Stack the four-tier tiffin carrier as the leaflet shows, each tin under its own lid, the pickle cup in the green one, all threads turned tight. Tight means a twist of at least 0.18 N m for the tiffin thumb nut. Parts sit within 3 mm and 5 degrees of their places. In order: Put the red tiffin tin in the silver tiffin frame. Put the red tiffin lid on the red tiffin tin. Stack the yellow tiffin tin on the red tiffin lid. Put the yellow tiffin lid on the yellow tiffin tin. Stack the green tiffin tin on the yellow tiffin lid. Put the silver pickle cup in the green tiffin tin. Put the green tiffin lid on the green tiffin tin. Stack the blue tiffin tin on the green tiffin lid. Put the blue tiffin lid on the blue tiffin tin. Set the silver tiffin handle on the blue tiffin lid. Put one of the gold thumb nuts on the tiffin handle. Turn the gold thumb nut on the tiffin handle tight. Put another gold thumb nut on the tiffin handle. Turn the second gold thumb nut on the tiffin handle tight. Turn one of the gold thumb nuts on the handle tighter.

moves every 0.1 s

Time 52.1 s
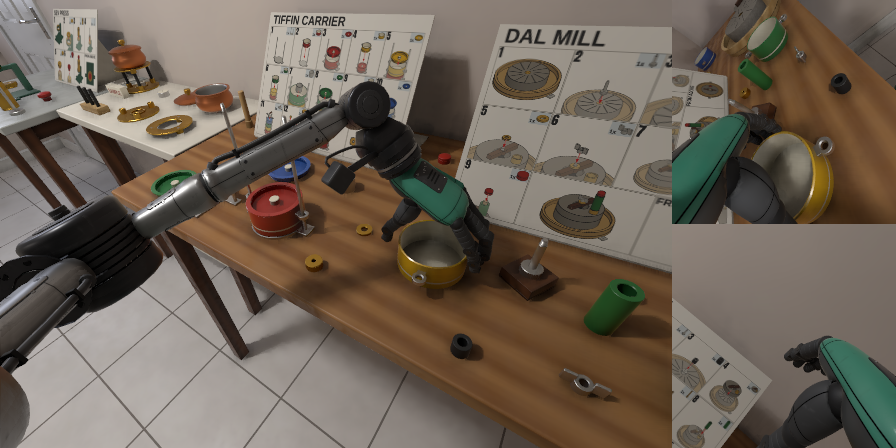C541 R627506301518585550528447580096t515488623i521606624m504606625r487607622l472604602e623542203 L527584329503600506412500548096t515518620i521391622m504389623r487389619l472396602e433554306 E520528

Lt500496502i500504502m500505502r500506502l500503502
Lt500496502i500504502m500505501r500505501l500504502
Lt500496502i500504502m500505501r500504501
Lt500497502i500499500m500504501r500506500l500503501
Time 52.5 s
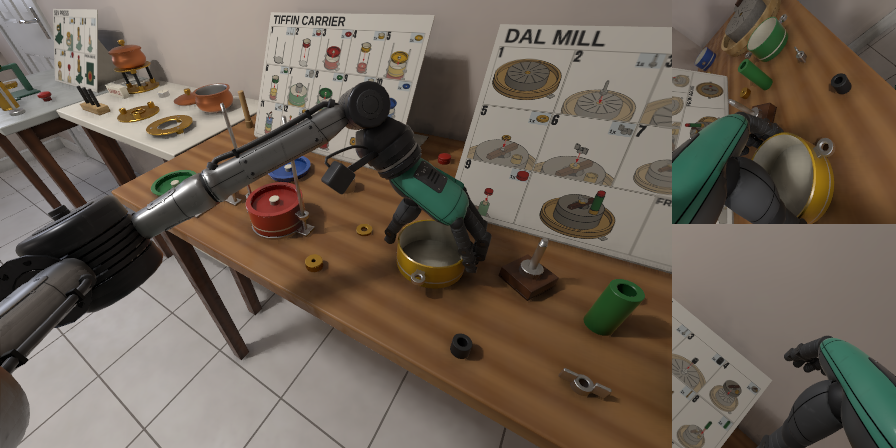C541 R627506301518585550528447580096t515488623i521606624m504606625r487607622l472604602e623543203 L527584329503600506412500548096t515514622i521394624m504395625r487395621l472401605e433554306 E520528

Lt500497501m500506500r500506500
Lt500496501r500505500l500496498
Lt500499501i500501501r500505500
Lt500491503i500508503m500504501l500501501
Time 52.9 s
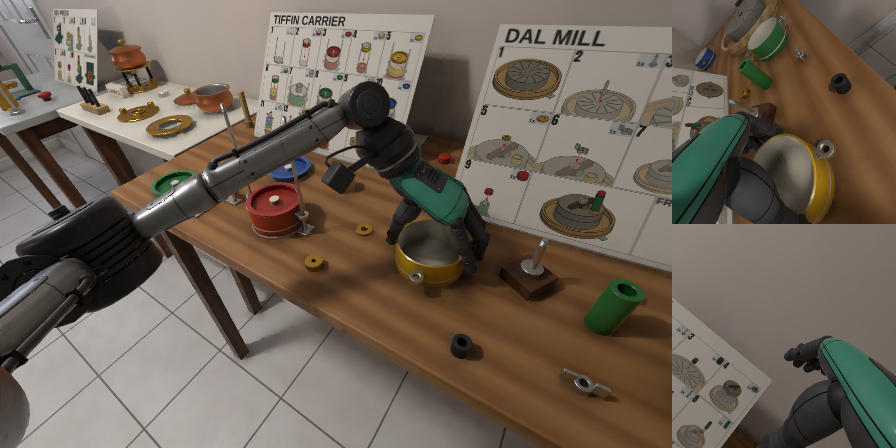C541 R627506301518585550528447580096t515488623i521606624m504606625r487607622l472604602e623542203 L527584329503600506412500548096t515512623i521394624m504399625r487402621l472399604e433554306 E520528

Lt500482504i500512503m500507500l500505502
Lt500475504i500513503m500508500r500503501
Lt500475505i499509502
L500501499
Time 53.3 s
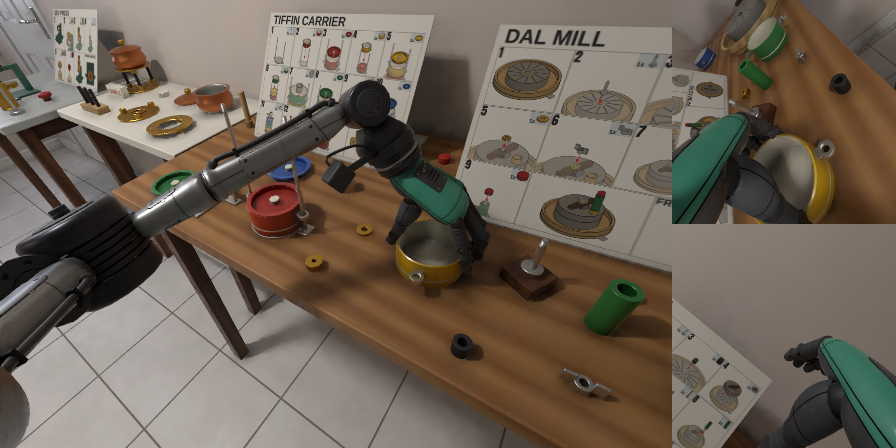C541 R627506301518585550528447580096t515488623i521606624m504606625r487607622l472604602e623543203 L527584329503600507412499548096t515510624i521399626m503399625r487402622l472404606e433553306 E520528

hold
hold
L500495500
L499489500
L496479502500498499500
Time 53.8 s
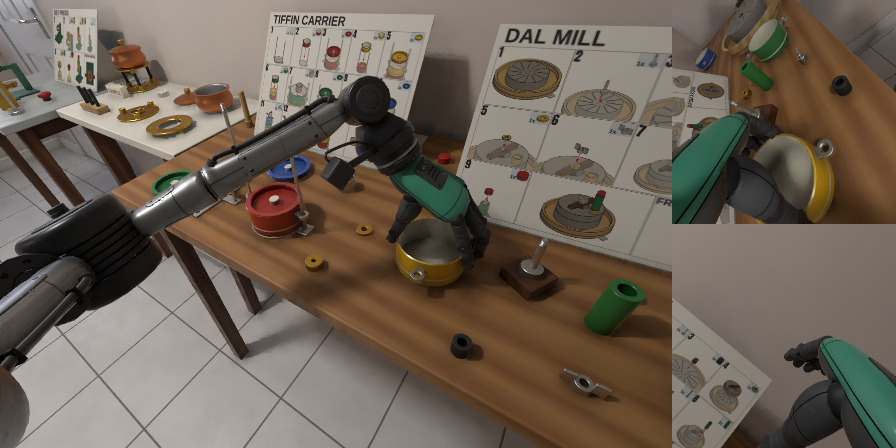C541 R627506301518585550528447580096t515488623i521606624m504606625r487607622l472604602e623542203 L527583329503600506412499548096t515510624i521399625m503399625r487402622l472404606e433553306 E520528

L491472505500496499500t499478504m501510501e492487502
L482468509500490500500e484484500
L474467514500484500500e477485497
L470466516500481500500e474485495
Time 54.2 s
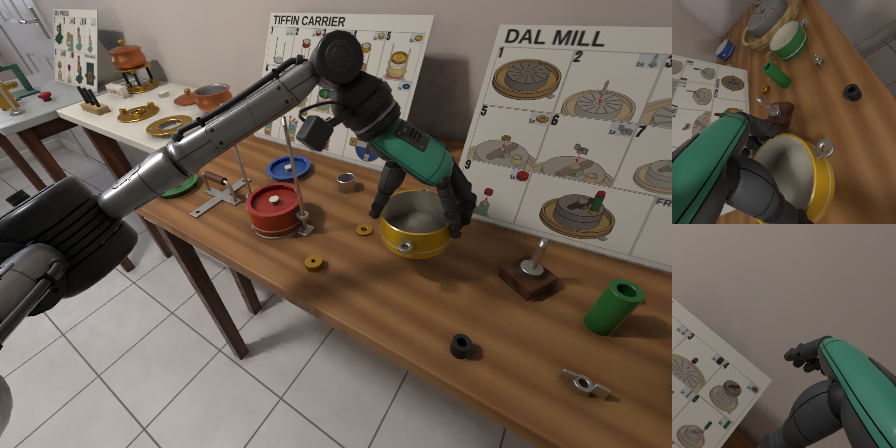C541 R627506301518585550528447580096t515488623i521606624m504606625r487607622l472604602e623543203 L519569333502600507406500535096t515510624i521399625m504399625r487402622l472404606e426547306 E520528

L469465517500481500500
L470462517500482500500
L472460515500482500500
L476459512500481500500
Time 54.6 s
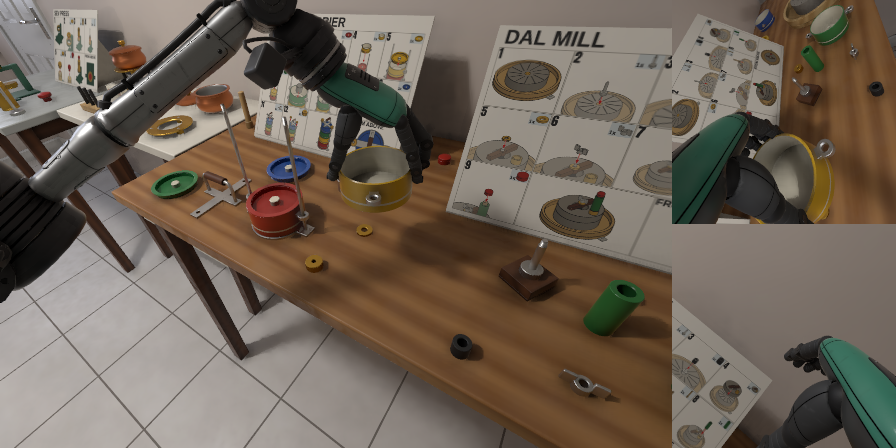C541 R627506301518585550528447580096t515488623i521606624m504606625r487607622l472604602e623543203 L507554340501600507400500508096t515510624i521399625m504399625r487402622l472404606e417541304 E520528

L479458510500481500500t498479503i500509502r501503500
L481455510499481500500
L481453510499481500500e497476499
L481454509500481501500
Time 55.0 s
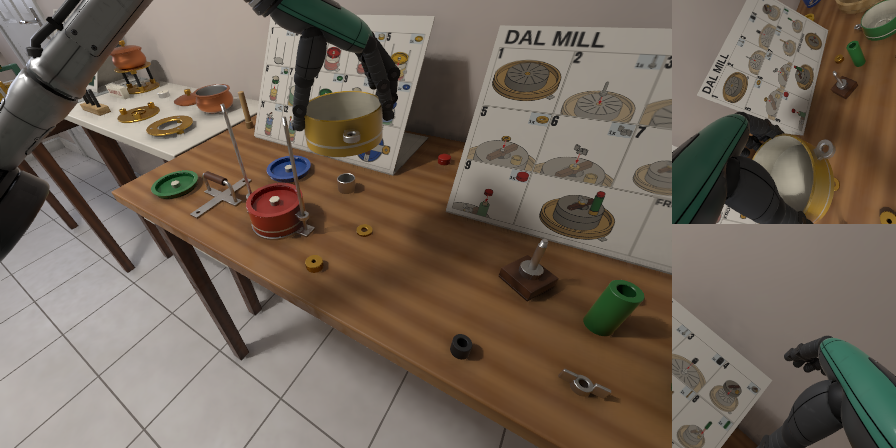C541 R627506301518585550528447580096t515488623i521606624m504606625r487607622l472604602e623543203 L498535345499600506402501479095t514509624i521399625m504399625r488402621l472404606e415532303 E520528

L481457509501481501500r500505501
L481464509500481500500
L481472510500481500500
L478482511500481500500
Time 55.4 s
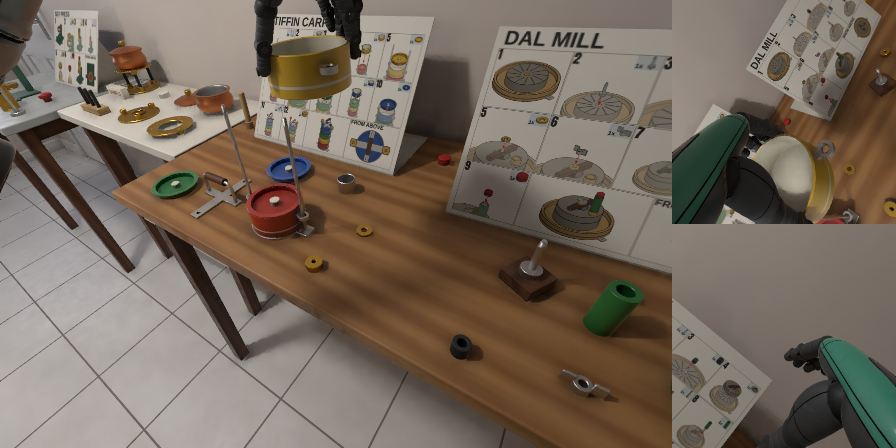C541 R627506301518585550528447580096t515488623i521606624m504606625r487607622l472604602e623543203 L491521348498600505410500456095t514509624i521399626m504399625r487402622l472404606e414525303 E520528

L475490513500481500500t500480504r501503500
L471502514500481500500
L469512515501481501500
L469522515501482501500
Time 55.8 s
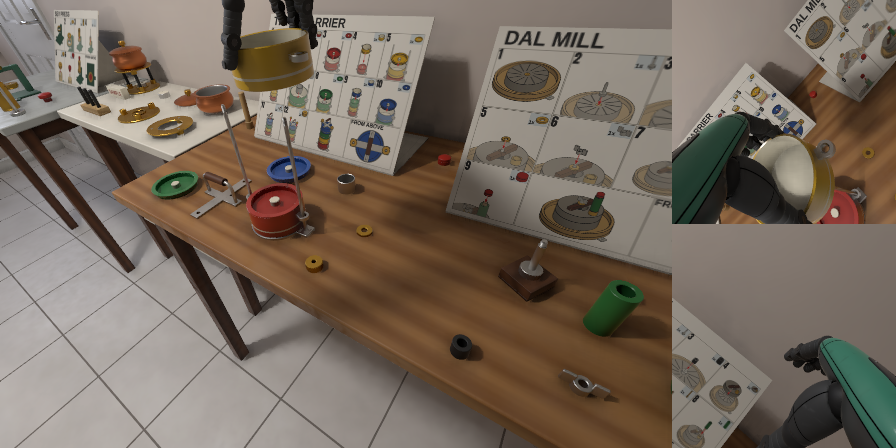C541 R627506301518585550528447580096t515488623i521606624m504606625r487607622l472604602e623543203 L477520355496600504429500429096t514510624i521399626m504399625r488402621l472404606e409525300 E520528

L472527514500483500500e477509486
L478524511500487500500
L484517508500491500500
L492508504500495500500
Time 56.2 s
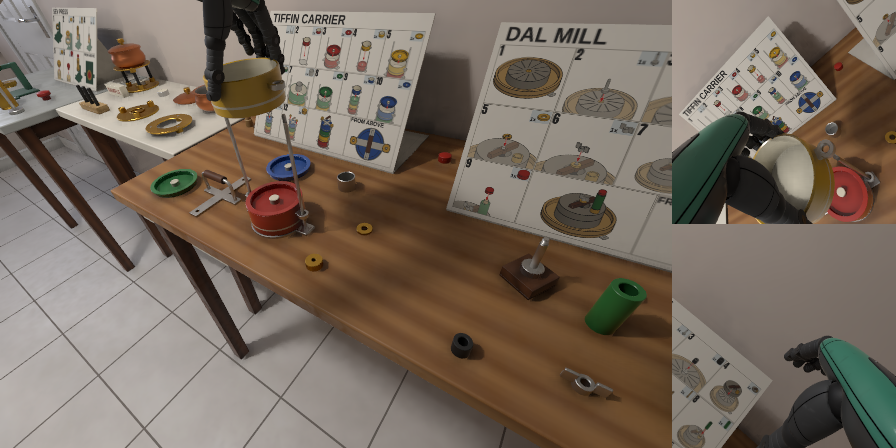C541 R627505300518585550528447580096t515488623i521606624m504606625r487607622l472604602e623542203 L468529359495600504445500417096t514510624i521399626m504399625r488402621l472404606e401527294 E520528

hold
hold
hold
L501502499500500501500
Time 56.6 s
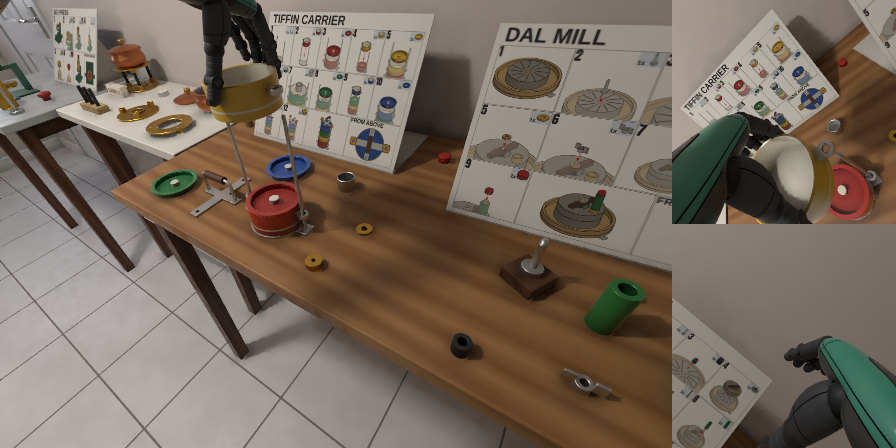C541 R627505301518585550528447580096t515488623i521606624m504606625r487607622l472604602e623542203 L467530360495600503446500416096t514510624i521399626m504399625r488402621l472404606e401528294 E520528

L501504499
L501505500500500501500
L500505500
L500505500500500501500
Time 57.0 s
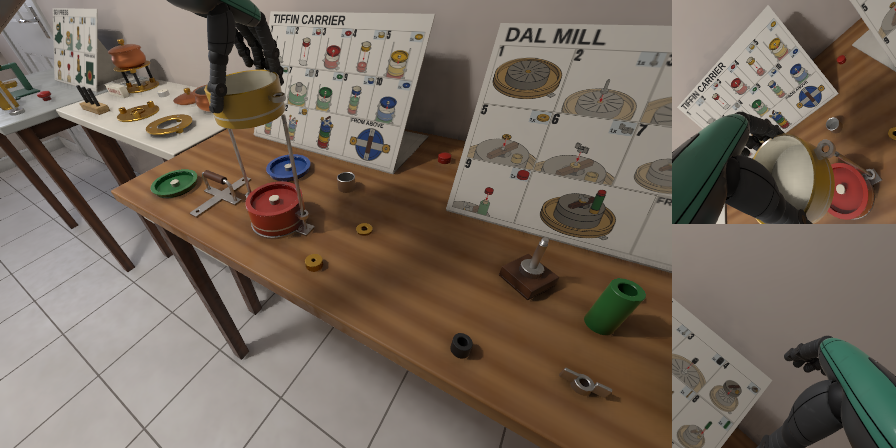C541 R627505301518585550528447580096t515488623i521606624m504606625r487607622l472604602e623542203 L467533360494600503446499416096t515510624i521399626m504399625r488402621l472404606e400528294 E520528

L500505500
L501505499500500501500t500479504i499507502r500504501
L501505499
L500505500
